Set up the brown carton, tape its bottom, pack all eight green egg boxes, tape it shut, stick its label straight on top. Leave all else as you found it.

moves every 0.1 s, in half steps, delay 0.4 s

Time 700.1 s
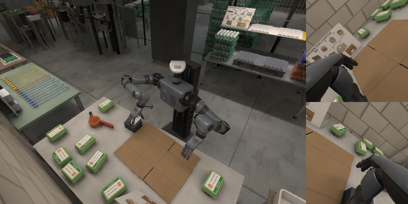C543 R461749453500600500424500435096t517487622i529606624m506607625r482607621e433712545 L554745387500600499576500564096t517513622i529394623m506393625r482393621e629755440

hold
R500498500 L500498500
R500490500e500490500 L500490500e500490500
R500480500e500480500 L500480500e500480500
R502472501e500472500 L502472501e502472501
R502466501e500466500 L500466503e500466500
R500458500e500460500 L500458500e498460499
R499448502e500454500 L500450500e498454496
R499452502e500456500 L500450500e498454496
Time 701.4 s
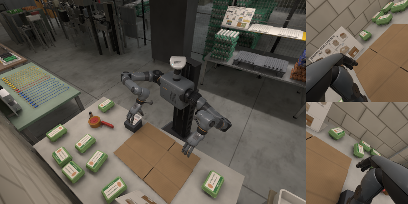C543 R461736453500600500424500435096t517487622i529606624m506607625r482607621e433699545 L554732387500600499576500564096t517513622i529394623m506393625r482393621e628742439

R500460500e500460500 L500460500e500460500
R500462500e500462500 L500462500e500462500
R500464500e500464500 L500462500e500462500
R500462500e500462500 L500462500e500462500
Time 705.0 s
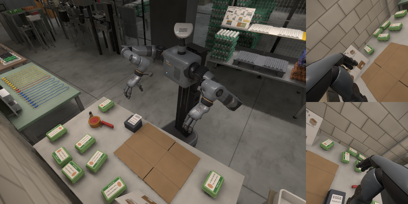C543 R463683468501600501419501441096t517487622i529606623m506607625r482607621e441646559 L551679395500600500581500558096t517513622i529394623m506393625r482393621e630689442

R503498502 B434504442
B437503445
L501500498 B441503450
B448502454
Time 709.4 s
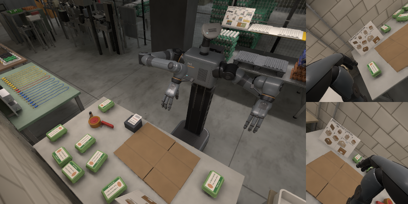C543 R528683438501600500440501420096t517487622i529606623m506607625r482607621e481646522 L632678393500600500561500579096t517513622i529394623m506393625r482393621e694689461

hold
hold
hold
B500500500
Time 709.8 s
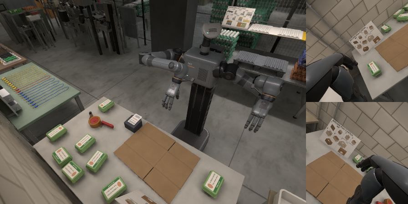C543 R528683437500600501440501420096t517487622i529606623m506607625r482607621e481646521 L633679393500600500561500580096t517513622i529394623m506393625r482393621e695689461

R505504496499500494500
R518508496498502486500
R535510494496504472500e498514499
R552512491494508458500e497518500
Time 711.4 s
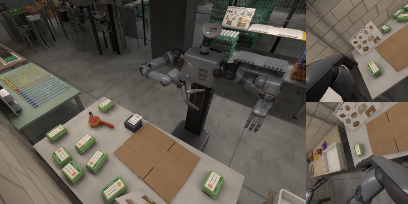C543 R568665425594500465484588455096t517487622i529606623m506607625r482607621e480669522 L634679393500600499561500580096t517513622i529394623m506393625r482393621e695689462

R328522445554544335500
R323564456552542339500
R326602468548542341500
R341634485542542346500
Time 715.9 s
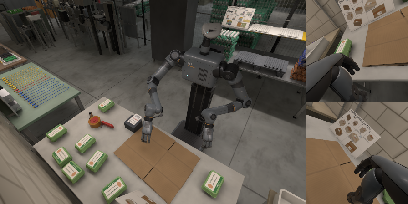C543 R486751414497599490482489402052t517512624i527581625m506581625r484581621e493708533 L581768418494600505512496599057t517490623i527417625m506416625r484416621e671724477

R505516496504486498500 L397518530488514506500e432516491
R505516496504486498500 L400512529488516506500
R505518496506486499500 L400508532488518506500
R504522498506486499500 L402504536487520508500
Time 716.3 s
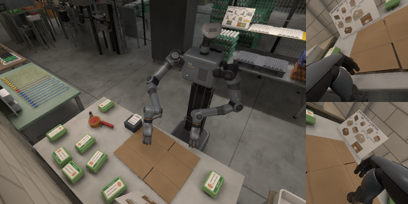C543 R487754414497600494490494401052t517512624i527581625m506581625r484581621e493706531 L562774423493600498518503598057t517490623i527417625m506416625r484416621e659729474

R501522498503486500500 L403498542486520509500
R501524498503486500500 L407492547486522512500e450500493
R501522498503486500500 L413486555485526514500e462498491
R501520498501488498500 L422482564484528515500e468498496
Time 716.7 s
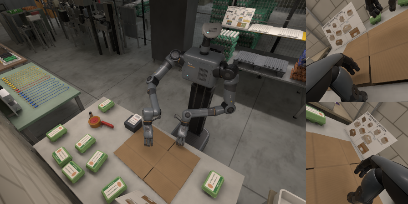C543 R488758413499600498501498400052t517512624i527581625m506581625r484581621e493704528 L540776429489599489530513595057t517490623i527417625m506416625r484416621e644732472

R503518500501490498500 L436476572485530516500e482500501
R502516501501492498500 L451472578485530516500e494500501
R500512500500492500500 L469474574489526514500
R500512500500494500500 L486478562492522511500
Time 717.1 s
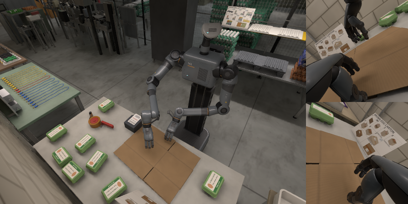C543 R488763413499600499512500401052t517512624i527581625m506581625r484581621e493703525 L520774440478596481544527586057t517490623i527417625m506416625r484416621e632732471

R501510498500496500500 L497486538494514508500
L499496514
hold
hold
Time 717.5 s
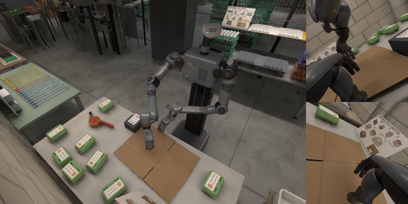C543 R488766413500600500518500402052t517512624i527581625m506581625r484581621e494703523 L510768456464590477556541572057t517490623i527417625m506416625r484416621e630732471

R505524494 L495518494
R508548486 L487538488
R510558480 L484546485
R507554480 L484544485
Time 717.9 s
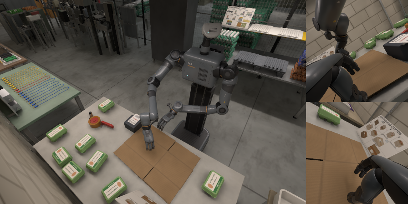C543 R488767413500600500519500402052t517512624i527581625m506581625r484581621e495703523 L509767459461589477558544568057t517490623i527417625m506416625r484416621e631732472

R506542489 L490538490
R501528498500500500500 L496530495
R502522501 L498528499
R500520500 L497526498
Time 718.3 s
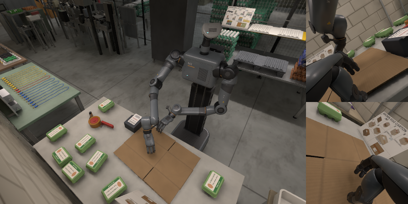C543 R490777410500600500519500402052t517512624i527581625m506581625r484581621e500704518 L506775457461589477558544568057t517490623i527417625m506416625r484416621e628732472

R502518501 L500522497e492498494
R499518502
Lt500505501
Rt502501500
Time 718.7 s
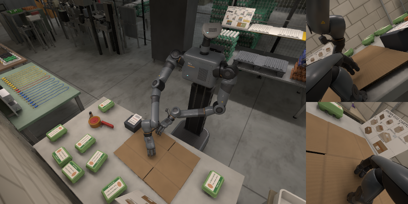C543 R490782409500600500519500402052t517512624i527580625m506581624r484581621e505704512 L505780456460589477558544568056t517489623i527417625m506416625r484416621e626732472

Rt502502500 L498516493t501507501
R497520500 L499506492
R497524500i500501500 L497498490t501508501
L491496488t500509501
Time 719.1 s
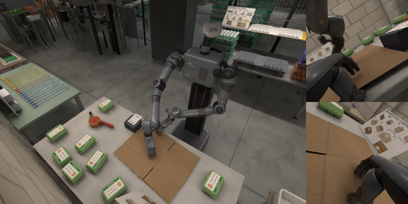C543 R491782409500600500520500402052t516511623i527580625m506581624r484581621e506703511 L505781456461589478559543568053t516486623i527417625m506416625r484416621e625732471

Rt502504501 L486498485t499507500
Rt502505501i500503501 L484502481
L486504482t500501499
Rt502505500 L490504487t500499500
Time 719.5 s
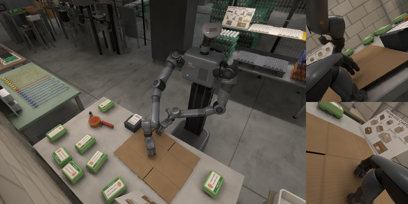C543 R491782408500600500520500402053t516510623i527579624m506580624r484581621e506703511 L505780456461589477559543568057t518490624i527417625m506416625r484416621e625732471

Rt502506500 Lt500497500
Ri500503500 Lt500494500
Ri500503500 Lt500493500
Rt502506500 Lt500492500
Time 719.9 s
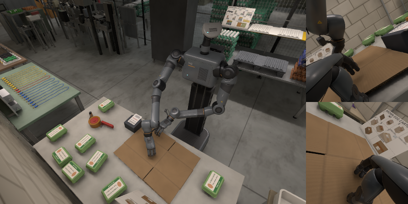C543 R491782408500600500520500402053t516511624i527580625m506581625r484581621e506703511 L503780453461589477559544568064t517497624i527417625m506416625r484416621e623731470

Ri500503500 Lt500491500
L500504497t500490500
Rt502507500 L506502499t500490500
Ri500503500 L518500489496500505500t500490500
Rm500499500 L528500476492500507500t500492500
Rt502507500 L533500467491500508500
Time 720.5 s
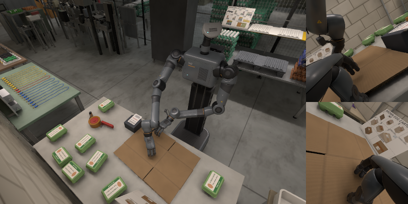C543 R491782408500600500520500402053t517511624i527580625m506581625r484581621e506703511 L503780453461589477559544568063t517496623i527417625m506416625r484416621e623731470

L532498464490500510500
L532500464488500509500
L530498467491500508500t499496500e531492476
Rt502508499 L519492479494500508500t499497500
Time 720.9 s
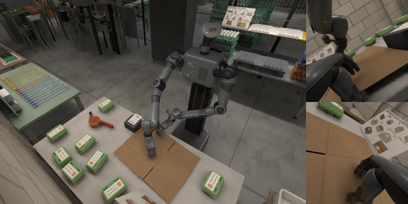C543 R490782408500600500520500402053t517511624i527581625m506581624r484581621e506703511 L507780452459587474557547567056t517489624i527417625m506416625r484416621e628731469

L504484488497502508500t498498500
L498478493500504507500t498498500
R499524504t501508500 L496472489501506508500t499499500
Rm500499501 L495470486503506510500
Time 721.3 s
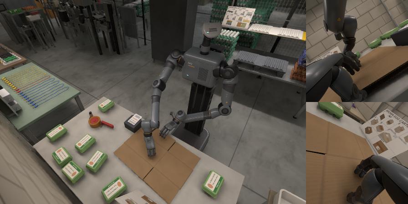C543 R490782408500600500520500402053t517511624i527581625m506581624r484581621e506703511 L514779446453582468554556563054t518487624i527417625m506416625r484416621e635730465

L497468480503506510500
Rt500508500 L501472473503506510500
Rt499507500 L505474464503508510500
Ri500499500 L507476455502508511500t500492499
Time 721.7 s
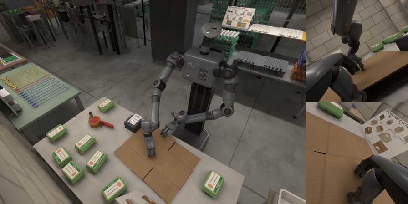C543 R490782408500600500520500402053t518512623i527582625m506581624r484581621e506703511 L514774445447579468552560561057t516490624i527417625m506416625r484416621e638729463

Rt497505500i500498500 L507476448502508511500
Rt497501500m500497500 L507476438503508512500t499490499
Rt496498500 L509474432505510514500t499490500
Rt495497500i500499500 L507476438503510512500t499490500
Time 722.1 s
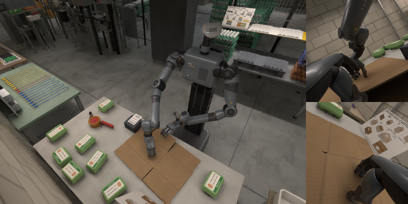C543 R491782408500600500519500402051t519515624i527583625m506582625r484581621e506703511 L515768441440575472551562559061t517494624i527417625m506416625r484416621e642727458

Rt495496501 L504480448502508511500t499490500
Rt495495501 L496488459505506506500t499490500
Rt494494501m500498500 L487492468506506502500t498490500
Rt495492500 L487498478506502499500t498490500
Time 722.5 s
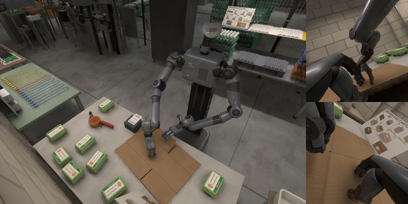C543 R491782408500600500519500402046t520519623i527582625m506582625r484581621e506703511 L517762430431569478548566557060t517493623i527417625m506416625r484416621e647721451

Rt495491500
Rt495490500 L494504491500500500500
Rt494489500 L496504492
Rt495489500m500501500 Lt497494500
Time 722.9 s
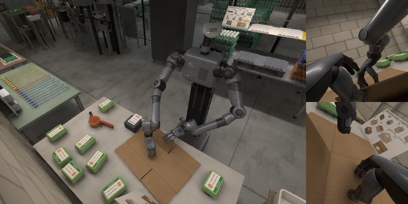C543 R491782408500600500519500402045t518519623i527581625m506580625r484581621e506703510 L517759423427566484548567557057t518490623i527417625m506416625r484416621e647717445

Rt495488500 Lt498496500i500503500m500503500r500503500
Rt495488500i500501500m500502500 L498508493501500498500t499500500i500505500m500505500r500505500
Rt496487500 L499510494m500505500
L501510496502500497500t500501500i500505500m500505500r500505500e501496496
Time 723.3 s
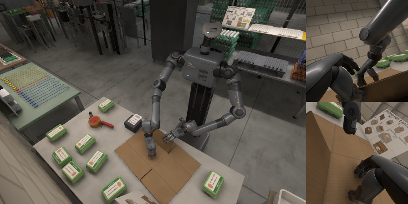C543 R491782408500600500519500402046t517517623i527580625m506579624r484581621e506703510 L517759423427566486548566557055t518488624i527417625m506416625r484416621e647716445

Rt497487500 L500510497t499500500i500505500m500505500r500505500e500496497
L498510499502500497500t499500500i500505500m500505500r500505500
Rt498487500m500502500 L498512499504500498500t499499500i500505500m500505500r500505500
Rm500502501 L498510499504500498500t500499500i500505500m500505500r500505500
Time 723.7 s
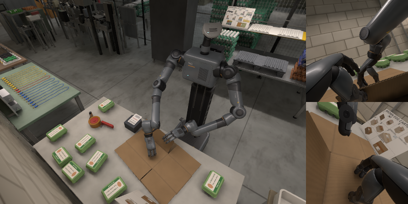C543 R491782407500600500519500402049t515515623i527580625m506580624r484581621e506703510 L517759423427567486549565558054t517491624i526421625m506421625r485421621e647716445

Rt499488500i500502501 L498510499i500505500m500505500r500505500
Rm500500501 L498510499502500497500t500498500i500505500m500505500r500505500
Rt501495500i500501500 L500512500i500505500m500505500r500505500
Rt503509500i500497500m500498500 L500510500504500498500i500505500m500505500r500505500
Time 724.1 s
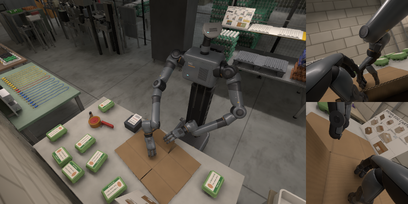C543 R491782407500600500520500402051t515512623i527580624m506581624r484581621e507703510 L518761423428568488550563559052t517496624i526427625m506427625r485427621e647716444

Rt503521499i499491499m500495499 L501510498504500498500i499505500m500505500r500505500
Rt504532496i499486498m500492498 L500510497504500498500i499505500m500505500r500505500
Rt504535495i499483498m500492499 L500510500502500497500i499505500m500505500r500505500
Rt503527496i499490499m500496500 L500510500502500497500i499506500m500505500r500505500
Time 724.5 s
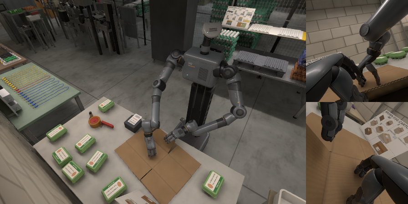C543 R491782408500600499520499402061t514504624i527581625m506582625r484581621e506703511 L519762424429570489551561560047t517497623i525433625m506433625r486433621e648716445

R503524500t501510498i500501500m500501500 L500510497504500498500i499506500m500505500r500505500
Rt500493502i501507501m500504501 L502510497505500496500i499506500m500506500r500506500
Rt499480504i501514503r500496500 L501508498i499506500m500506500r500506500
Rt498473504i502520503m500511503r500499500 L500506497t499494500i500504499m500503499r501506500
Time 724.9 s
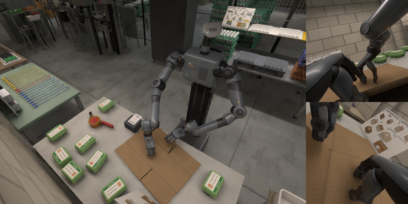C543 R490783409500600500519500402028t517527622i526569623m506574623r484581621e506703511 L519763425430571491552559561040t516496623i525439625m506440625r486439621e648716445

R501520506t498470503i502521502m500511502 L497504498t500487500i500504498r500505500
Rt498471501i502518500m500509501r500502500 Lt501477499i499507496m500502498
Rt499474500i501510500 Lt501469495i499511494m500505497
Rt500476499i500497500 Lt501472495i499511495m500505497
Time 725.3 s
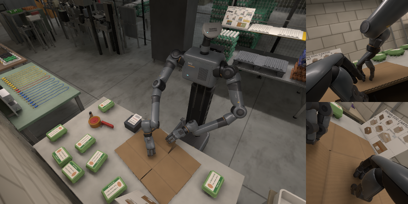C543 R490783408500600499519499402025t518531621i526570623m506575624r484580621e506703511 L520765425431572493553557563032t517496623i524447625m506446625r487446621e649716445

R495524514t500481499i499492501m500502501 Lt501474493i499510497m500510498r500502500
Ri499491500 Li499510497m500509499
Rt500499500i499492500m500499501 Lt502480494i499511496m500508499r500502500
R492518511t500512501i499491499m500498501 Lt502477492
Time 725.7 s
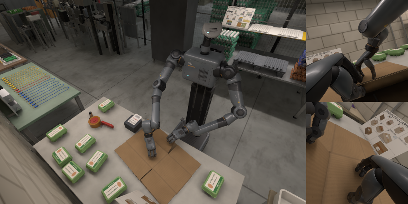C543 R491782407500600500520500402060t516510623i528591625m506584625r484581621e506703510 L520765425431572493553557563005t518475622i523457620m506450622r487450621e649716446

R484498518t500515501i499492500m500497501 Lt502475491m500504498
R473474525t501517501m500495501 Lt503473491
R472452524503500500500i500501500m500495500e452492544
R475440529500500500500t500501500i500497500r500497500 Lt503476493i499507496r500504498
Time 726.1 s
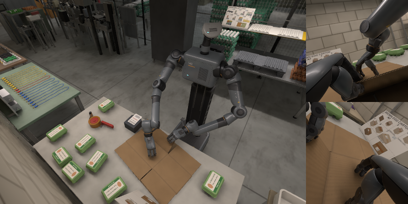C543 R491783408500600498520498402072t516496623i527584625m506586625r484581621e506703511 L521765425431572493553557563000t518473623i523459621m506456623r487452621e649716446

R483434555496508495500t500503500i500495500m500494499r501492500 Lt503474491i499509495m500505497
R488430582493516490500t500508500i500495500m500494499r500495500
R491426598490518487500t500511500i500495500m500494500r500495500
R490424606490520487500t500504500m500495500r500496500
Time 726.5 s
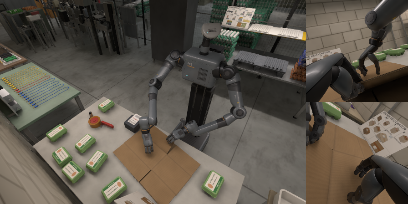C543 R485774413500600500519500402050t517513624i526578625m506581625r484581621e496703521 L519765424431572493553557563000t517473623i523459621m506455623r487452621e649717445

R492422607490520487500t500504500m500495500
R493420605490520487500t500503499i500497499m500498499
R491420604488520486500t500501500i500499500m500499500r500499500 L500478500504500498500e505492494
R494422601488520486500t500502500i500498500m500499500 L496450499508500496500e509482482
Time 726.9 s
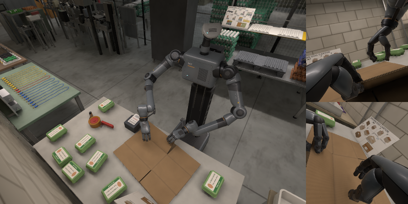C543 R483760430506600493508493401036t517521624i526572625m506575625r485574621e488705542 L520765425431572493553557562000t517473623i523459621m506456623r487452621e649717445

R508412562488522486500t500507499i500497500m500497500 L493434502509498492500e507470470
R527400511489524484500t500501500i500501500m500499500 L493432502509498492500e502458461
R539394479488524483500t500499500 L492432494509500492500t504474491i499510495m500506497r500502499e495448454
R542394471486524485500 L489432484510500493500e490444450
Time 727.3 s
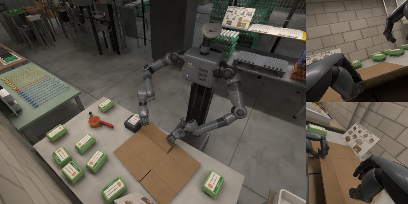C543 R481743452513598483491484402031t517523623i526570624m506572624r485571621e484700570 L519762424432573494554556563000t517473623i523459621m506456623r487452621e649716445

R539394475486524485500t500498500 L486432482510498493500e486440452
R539392479486526485500 L485428484509498492500e485434454
R540392480486526485500 L479422479512500491500e478426453
R540394477486524485500 L471418468513500490500e469418454
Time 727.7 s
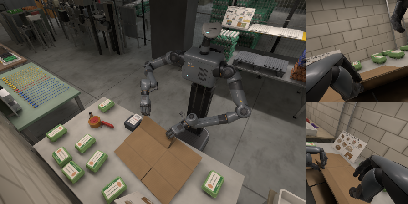C543 R487721454520593471472477407029t517524623i526570624m506570624r485571621e485697580 L518747424436577499557548567000t518472623i523459621m506456623r487453621e650707437

R541394473485524486500 L467414460513500490500t504474491i499511494m500506496r500501500e463414459
R539396475485524486500 L467416460514500488500e464410465
R528430486490516490500 L468418463514498488500e463410472
R511472496 L469416464513498490500e464416481
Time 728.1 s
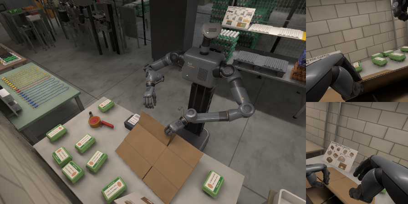C543 R497694448524587456450472418030t517523623i526571624m506570624r485571621e484701570 L513730419442581506560538571000t518472623i523459621m506456623r487453621e645689424

R502496501 L470418467513500490500e462416487
L470420467514500488500e462416491
L471424468517498488500t504475491i499513493r500503498e461422498
R501500498 L478430473517498488500e460432503
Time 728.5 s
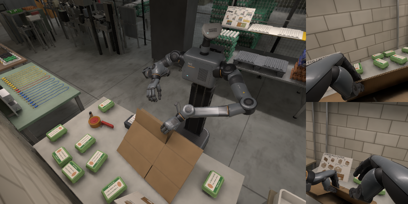C543 R503679444524582447438471427031t517523623i526571624m506570624r485571621e483701559 L507715411448585513562527573000t518472623i523459622m506456623r487453621e639675419

R504500475 L481432478518500486500e465440506
R505502444 L482436481518500486500i499514492r500501500e458450509
R506500426 L487454488512500491500
R505500424 L495482494
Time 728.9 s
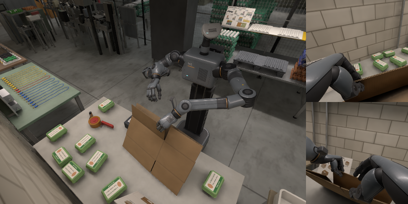C543 R502679444524582447438471427031t517523623i526571624m506570624r485571621e483701558 L501699404456587522564513576000t518472623i523458622m506456623r488454620e631657417

R507500425
R507498428
R506498452
R503498482
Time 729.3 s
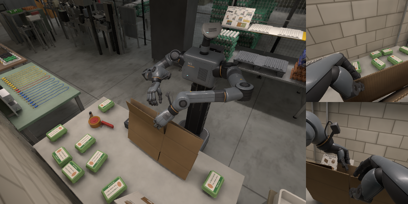C543 R503679432524582448438471427031t517523623i526571624m506570624r485571621e483699549 L498688401463588531565500576000t519471623i523457622m506457622r488456620e623647418

L500498503
hold
hold
Li499516491m500505497r500501499
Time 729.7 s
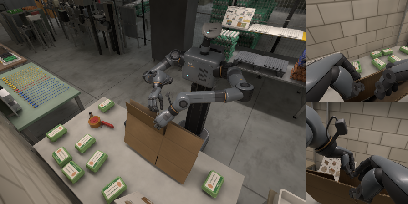C543 R505679419524582448439471427031t517523623i526571624m506570624r485571621e484697536 L498689400463588531564500576000t519471623i523457622m506457622r488456620e623647418

R502508494
R507530480
R514550468
R518556463
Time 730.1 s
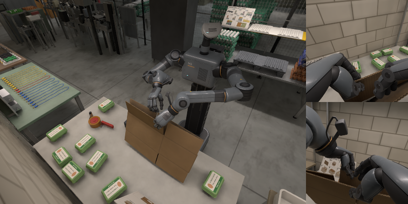C543 R505679420524582447438471427031t517523623i526571624m506570624r485571621e484697536 L498688401463588531564500576000t519471623i523457622m506457622r488456620e623647418

R516548469
R508526486
R502506497
Ri500504501 Lt503477492i499517490
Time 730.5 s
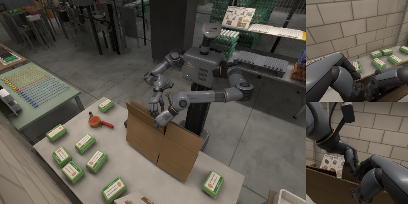C543 R507688414524582448439471427031t517523623i526571624m506570624r485571621e488701534 L498689401463588531564500576000t519471623i523457622m506457622r488456619e623647418

Rt500504500i500498501m500496500r500495500
Ri500497500m500495500
Rt500504500i500495500m500495500r500495500 Lr500499500
Rt500504500i500495500m500495500r500494500
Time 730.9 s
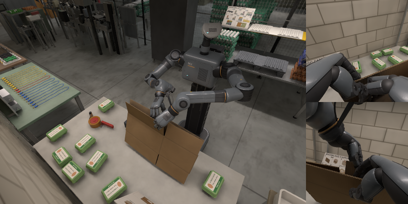C543 R508692412524582447438471427029t517523623i525568624m506570624r485571621e489702533 L498689400463588531564500577000t519471623i523457622m506457623r488456619e623647418

Rm500495500r500495500
Rt500503500i500495500m500495500r501494500
Rt500503500i500495500m500495500r501494500
Rt500504500i500495500m500495500r501494500
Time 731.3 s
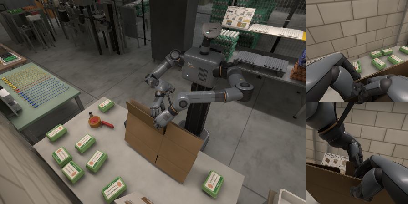C543 R508692412524582447438471427021t517527623i525564624m506565624r486566621e489702533 L498689401463588531565500576000t519471623i523457622m506457623r488455619e623647418

Rt500504500i500495500m500495500r501494500
Rt500504500i499495500m500495500r501494500
Rt500504500i500495500m500495500
Rt500504500m500496500
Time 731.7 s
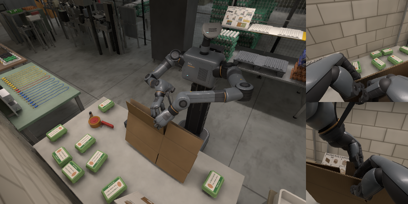C543 R508691412524582447438471427011t517531623i524558625m506559625r486558621e489702533 L498689401463588531564500576000t519471623i523457622m506457623r488455619e623647418

Rt500502499i500498499m500499499r500498499
Rt501513496i499492497m500497498r500496498
Rt502523491i499487494m500495497r500495498
Rt503527488i499485493m500493496
